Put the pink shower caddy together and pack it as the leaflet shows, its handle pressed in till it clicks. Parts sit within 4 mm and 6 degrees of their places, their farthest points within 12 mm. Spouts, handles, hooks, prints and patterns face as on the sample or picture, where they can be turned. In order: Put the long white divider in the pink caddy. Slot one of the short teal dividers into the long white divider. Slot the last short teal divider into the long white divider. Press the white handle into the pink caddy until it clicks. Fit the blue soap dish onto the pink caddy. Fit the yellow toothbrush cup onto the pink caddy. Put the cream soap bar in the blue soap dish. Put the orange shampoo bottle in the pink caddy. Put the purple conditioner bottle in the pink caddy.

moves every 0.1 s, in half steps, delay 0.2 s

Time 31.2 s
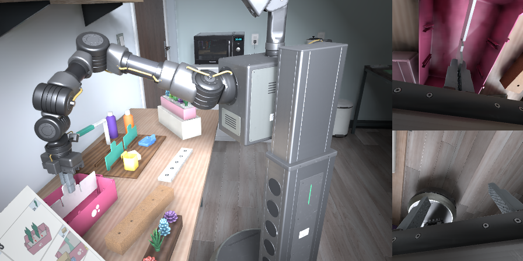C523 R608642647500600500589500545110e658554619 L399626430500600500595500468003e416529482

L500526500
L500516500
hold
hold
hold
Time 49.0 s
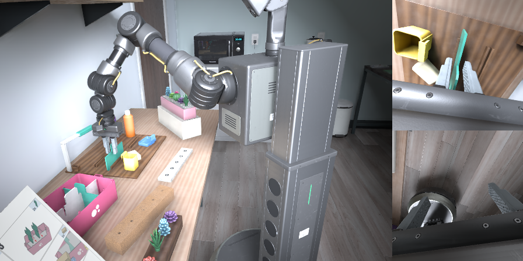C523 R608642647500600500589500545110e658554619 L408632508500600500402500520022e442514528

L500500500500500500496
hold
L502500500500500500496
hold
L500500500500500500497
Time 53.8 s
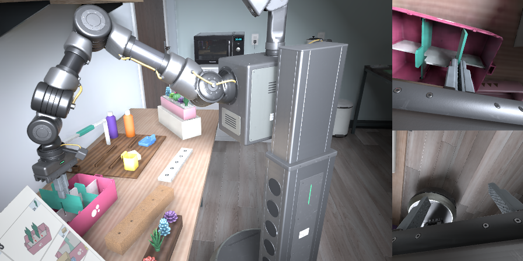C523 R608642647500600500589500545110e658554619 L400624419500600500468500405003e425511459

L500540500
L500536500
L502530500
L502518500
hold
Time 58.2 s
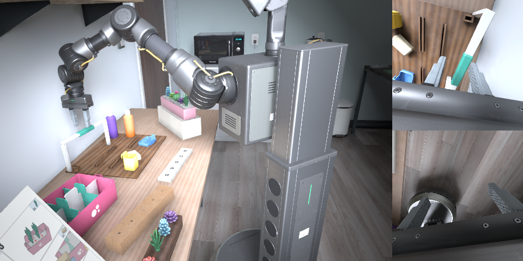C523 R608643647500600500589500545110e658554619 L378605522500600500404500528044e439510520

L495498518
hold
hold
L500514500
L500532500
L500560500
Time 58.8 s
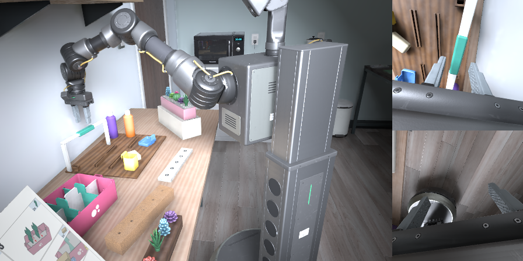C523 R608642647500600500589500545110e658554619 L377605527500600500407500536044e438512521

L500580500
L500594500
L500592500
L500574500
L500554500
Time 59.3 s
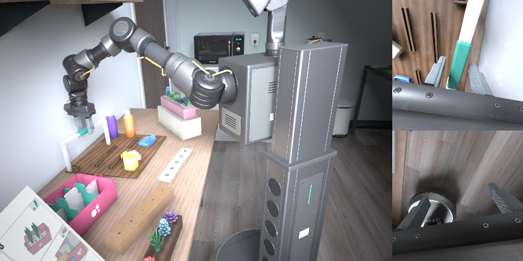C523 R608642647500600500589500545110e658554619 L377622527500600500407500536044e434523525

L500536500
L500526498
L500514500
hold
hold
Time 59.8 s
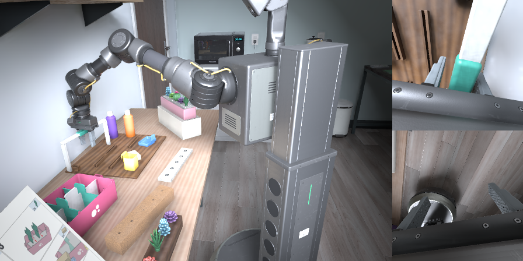C523 R608642647500600500589500545110e658554619 L376633527500600500407500536044e432529526

hold
L500498500502500500495
L500500500
L500500500500500500495
hold
L500500500500500500495
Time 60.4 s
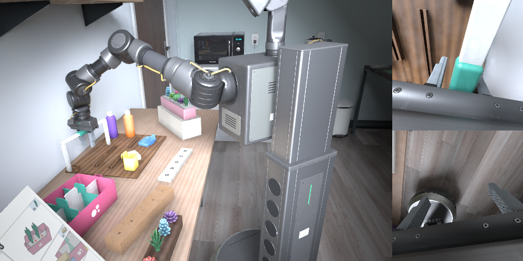C523 R608642647500600500589500545110e658554619 L376633527500600501407500536035e432529526

hold
L500500498500500500495
hold
L500498500500500500495
hold
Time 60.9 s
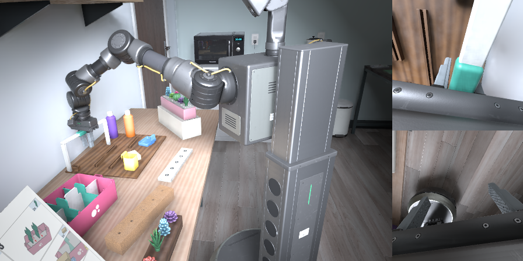C523 R608642647500600500589500545110e658554619 L376633527500600500407500536025e432529526

L500500500500500500495
hold
L500500500500500500495
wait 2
L502486500
L502470498
L505442484
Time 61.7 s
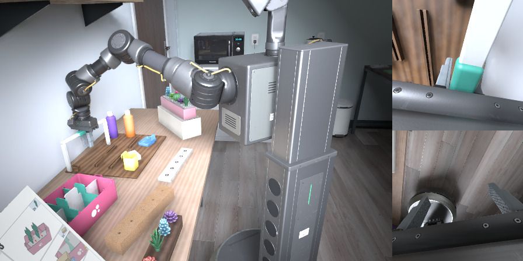C523 R608642647500600500589500545110e658554619 L376633527500600500407500536021e432529526

L508426466
L515430437
L520446411
L523462393500498500500
L523470389e502460464
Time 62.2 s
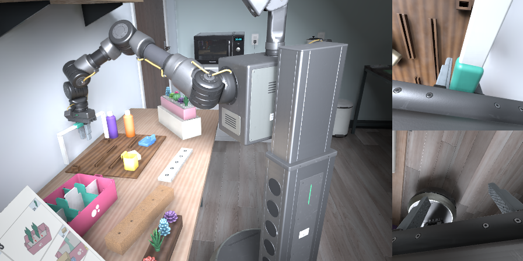C523 R608643647500600500589500545110e658554619 L379619517500600501407499536021e435517522

L525472389
L527472389498498500500
L527470389
L525472391
L523472389
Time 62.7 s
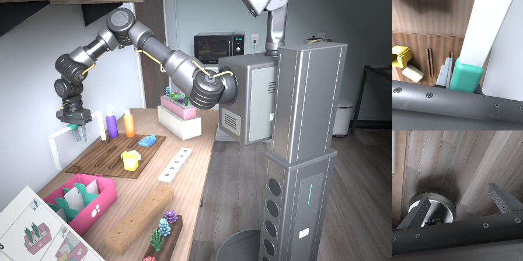C523 R608642647500600500589500545110e658554619 L385612491499600501406499534021e435509514

L525474389500498498500
L525476389
L525478389
L525482389500498500500
L527488387
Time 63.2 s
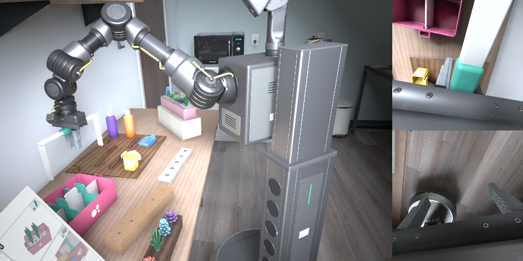C523 R608642647500600500589500545110e658554619 L390606467500600501406500533021e432505501

L527502389
L525514391498498500500
L520524403e477516433
L516524419
L513518443
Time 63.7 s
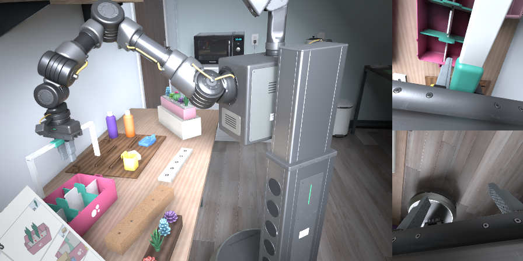C523 R608642647500600500589500545110e658554619 L396606441500600501405500532021e427506485

L510510462
L505504482
hold
hold
hold
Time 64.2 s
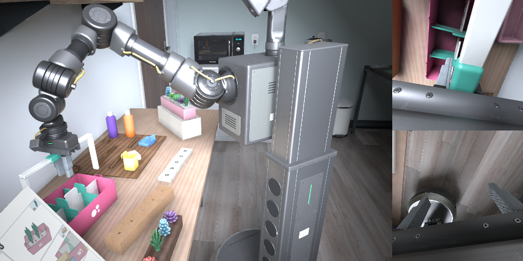C523 R608642647500600500589500545110e658554619 L399609430500600500405500532021e425508478

L500508500
L500516500
L500524500
L500524500
L500524500
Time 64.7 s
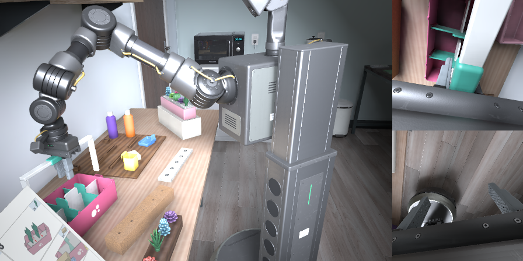C523 R608642647500600500589500545110e658554619 L398612430500600500405500532021e424510478

L500524500
L500524502
L500524500
L500522500
L500520500
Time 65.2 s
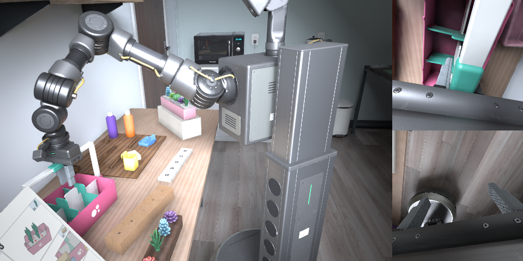C523 R608642647500600500589500545110e658554619 L398618430500600500405500532021e422513477

hold
L502504500
hold
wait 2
L500506500
L500514500
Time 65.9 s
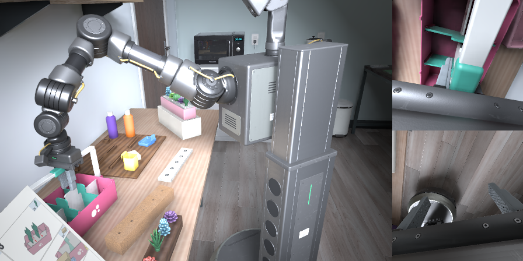C523 R608642647500600500589500545110e658554619 L399621430500600500405500532021e421515477

L500520500
L500522500
L500524500
L500530500
L500534500
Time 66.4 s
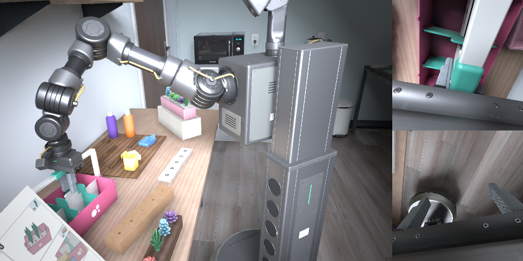C523 R609643647500600500589500545110e658554619 L399623430499600500405499532021e420517476

L500540500
hold
L500542500
L492508498
hold
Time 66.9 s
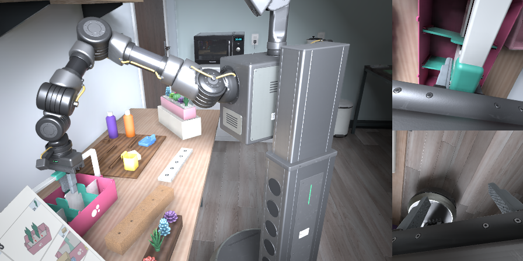C523 R609643647500600500589500545110e658554619 L398623430499600500405499532021e420518476

hold
hold
hold
L502506500
R498500500 L500504500
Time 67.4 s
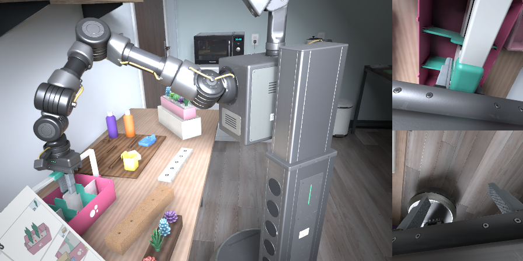C523 R608643647500600500589500545110e658554619 L397623429499600500405499532021e420517476

L500502500
L500500500500500500500
L502498500
L504494500
L506490500500500498500
L506488502
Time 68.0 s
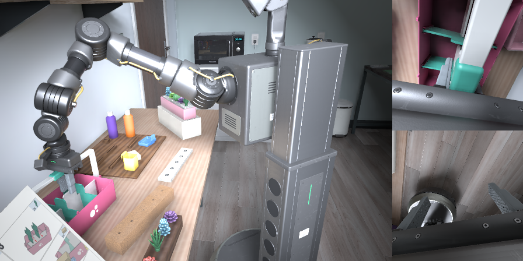C523 R608642647500600500589500545110e658554619 L398623429499600500405500532021e420517476

L504488502
hold
hold
hold
L500502500
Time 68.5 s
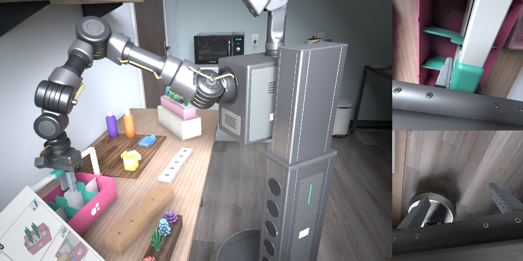C523 R608642647500600500589500545110e658554619 L398622430500600500405500532021e421516477

L500504500
L502506500
L502506500
hold
L502500500
hold
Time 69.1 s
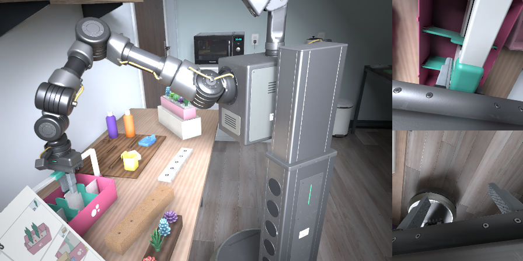C523 R608643647500600500589500545110e658554619 L398623430500600500405500532021e420517476

hold
L500500500500500498523
hold
hold
hold
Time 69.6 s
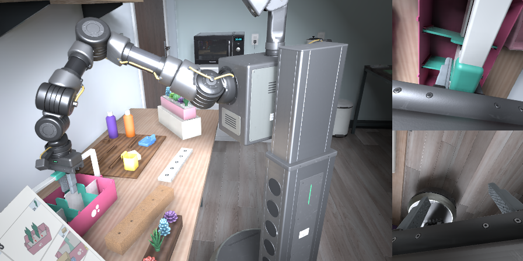C523 R608643647500600500589500545110e658554619 L398623430500600500405500532037e420517476

hold
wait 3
L500486500500500500540
L500466500500500500540
L500432500500500500540
L502406502500500500539
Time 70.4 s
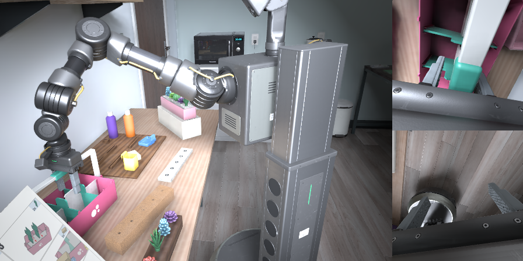C523 R608643647500600500589500545110e658554619 L398620430500600500405501532070e421516477

L502388510500504500500
L499390524500508500500
L497420558500520500500
L494456592500532500500
L495486618500540500500
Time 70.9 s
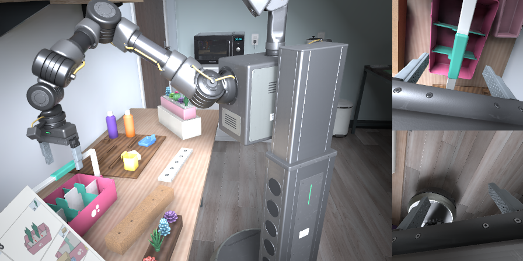C523 R608642647500600500589500545110e658554620 L398597437500600500408500540102e430502484

L498498626500542500500
L504502624502542500500
L506502620502542498500
L510504621502542498500e540500584
L512508623500544500500e544504586
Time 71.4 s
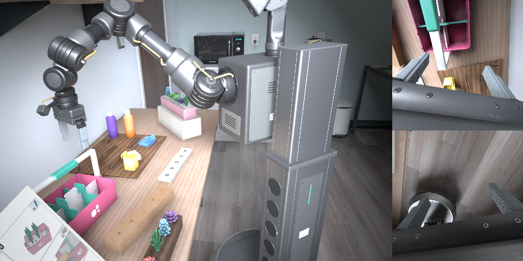C523 R608643647500600500589500545110e658554620 L398596466500600500427500569102e437502506

L516516621500542500500e546510582
L521526619500542500500
L525534615502542500500
L527538611502542500500
L531542612502542500500
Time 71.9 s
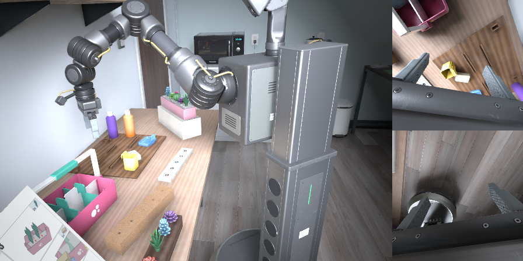C523 R608643647500600500589500545110e658554619 L402601491500600499452501588102e448505527

L535542612500540500500
L537542610500540500500
L541540608500540500500
L543542606502542500500
L547542606502542500500
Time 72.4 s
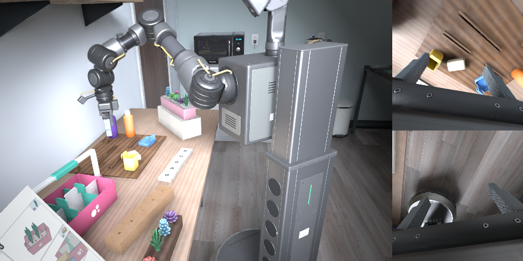C523 R608643647500600500589500545110e658554619 L412612520500600499488501599102e460514544

L549542602502540500500e562530549
L553540601500538500500e562528543
L555540601500538500500
L558540597500540500500
L554536589502536500500
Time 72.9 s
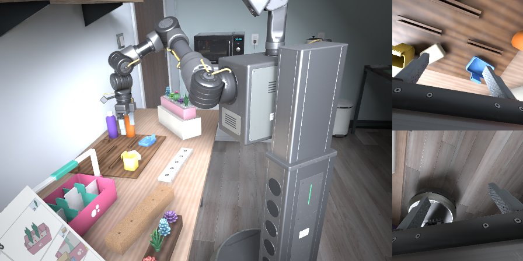C523 R608643647500600500589500545110e658554620 L423621542500600499518501598102e475522556

L549530576502530500500
L536522554502522500500
L523514533500514500500
L511508517
hold
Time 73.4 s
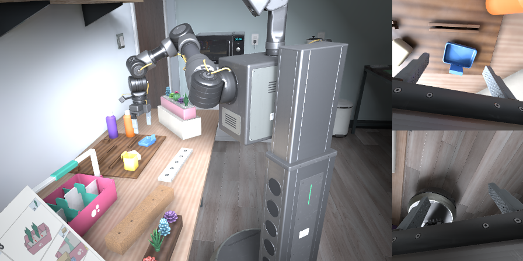C523 R608643647500600500589500545110e658554620 L433628559500600500540500592102e487528562

hold
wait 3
L498498498
hold
hold
hold
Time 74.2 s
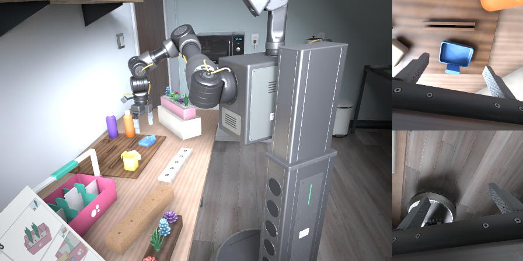C523 R608643647500600500589500545110e658554620 L433628559500600500540500592102e487528562

L498514498
L498530498
L498556496
L498570498
L500568498
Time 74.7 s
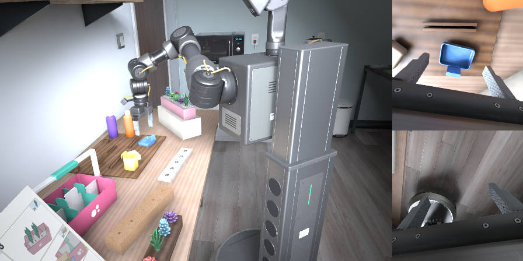C523 R608643647500600500589500545110e658554620 L433635559500600500540500591102e486532563

L500554500
L500536500
L500524500
L500514498
hold
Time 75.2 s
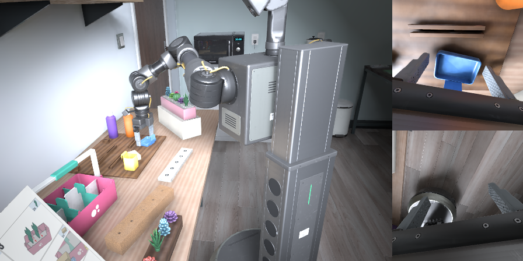C523 R608643647500600500589500545110e658554620 L433645559500600500540500592102e483541564

hold
hold
L500498500500500500497
L500498500500500500496
hold
L500500500500500500497
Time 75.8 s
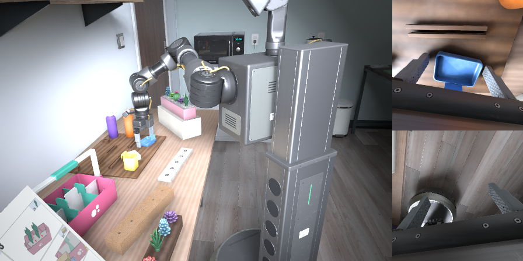C523 R608643647500600500589500545110e658554620 L433646559500600500540500592098e483542564

hold
L500500500500500500497
hold
L500500500502500500497
hold
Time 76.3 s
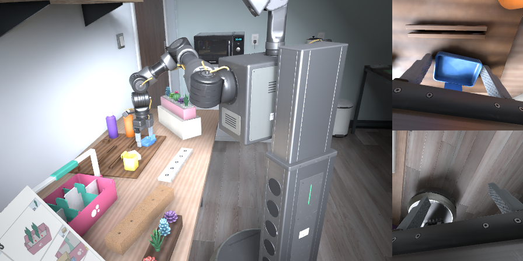C523 R608643647500600500589500545110e658554620 L433646559500600500540500592089e483542564

L500500500500500500497
hold
L500500500500502500497
hold
L500500498500500500497
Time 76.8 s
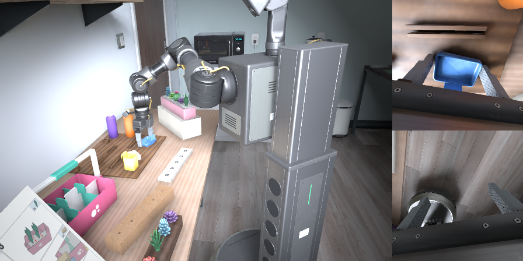C523 R608643647500600500589500545110e658554620 L433646559500600500541500591083e483542564

hold
L500500500500500500497
hold
L500500500
hold
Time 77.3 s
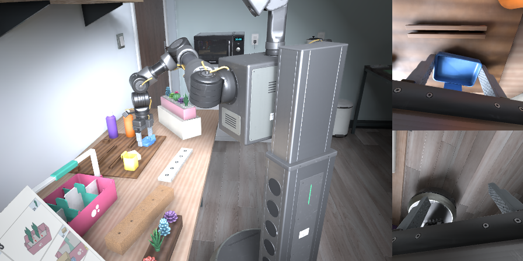C523 R608643647500600500589500545110e658554620 L433646559500600500541500591079e483542564

hold
L500484500
L498466496500498500500e502470494
L493436482500488500500e497444486
L486418461500476500500
L475420433500460500500
L468436408500446498500
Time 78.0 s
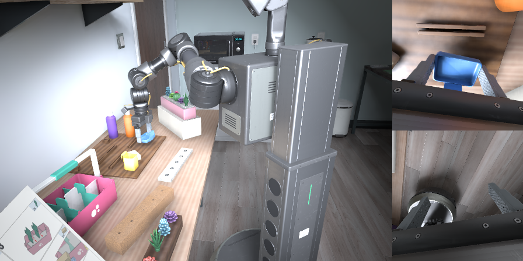C523 R608643647500600500589500545110e658554620 L431634554500600500532500595079e483533562

L463450392500438498500
L463452388500434498500
L467454388498434500500
L471452387498432500500
L473452387498432500500
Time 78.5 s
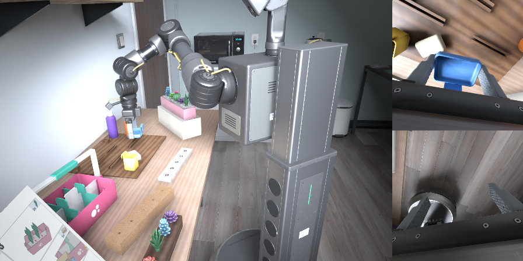C523 R608643647500600500589500545110e658554620 L423622532500600501485499599079e471521554

L475454387500432500500e443450439
L477454387500434500500e445450435
L479454385498434500500e447452431
L481452383498432500500e451456430
L483452385498432500500
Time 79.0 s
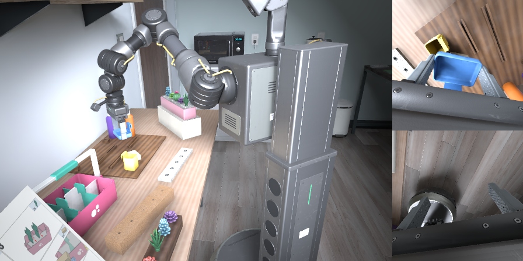C523 R608643647500600500589500545110e658554620 L418611505500600501435499576079e458509539

L487452385500432500500
L489452385500434498500
L491456381500432498500
L493460382498432500500
L498470378498428500500
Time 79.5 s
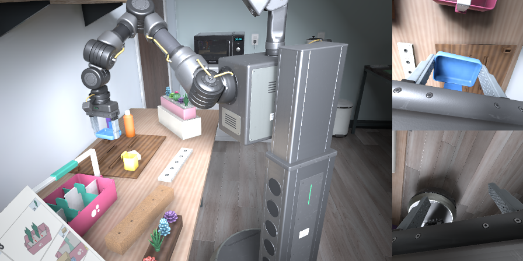C523 R608643647500600500589500545110e658554620 L415600477500600501405500530079e448500521

L500480378498428500500e464480406
L502490374498428500500e463484398
L506496374498428500500
L508500374500428500500
L512502374500428500500
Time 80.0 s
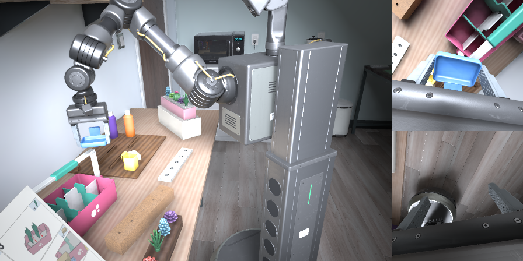C523 R608643647500600500589500545110e658554620 L415595445500600500406500465079e439495498

L514510377500428500500
L518522381498430500500
L517548393498438500500
L516572403498446500500
L516590415500452500500e460566408
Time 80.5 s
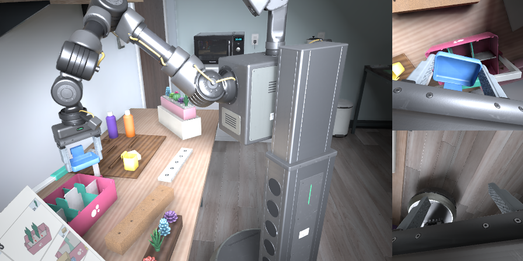C523 R608643647500600500589500545110e658554620 L418600419500600500436500423079e433498472

L516596421500454500500e456582418
L513594439498464500500e459586434
L510586454498474500500e462584452
L505564476498486500500e475562471
L505542488500492500500e485540481
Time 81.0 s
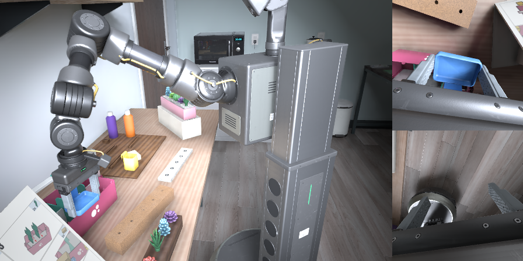C523 R608642647500600500589500545110e658554620 L421621402501600500465501406079e423515454

L502518496
hold
hold
hold
hold
